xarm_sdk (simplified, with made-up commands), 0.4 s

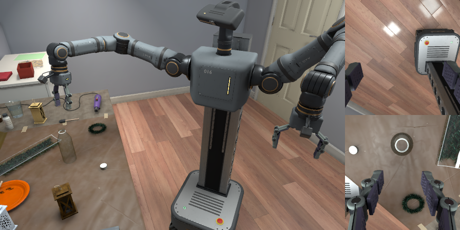R 447 -605 295, 17 0 -99, -2 -100 0, 55. L 401 336 320, 0 0 -100, 0 -100 0, 106. Camera 1093 231 807, -78 -36 -52, -42 91 0
right.set_servo_cartesian([446.8, -605.0, 295.0, 180.0, -9.9, -1.0])
right.set_gripper_position(437)
left.set_servo_cartesian([400.9, 336.0, 319.9, -179.9, 0.0, 0.0])
left.set_gripper_position(850)

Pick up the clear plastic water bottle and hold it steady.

right.set_servo_cartesian([479.5, -603.9, 240.5, 180.0, -8.3, -0.3])
left.set_servo_cartesian([402.4, 336.2, 319.2, -180.0, 0.1, 0.0])
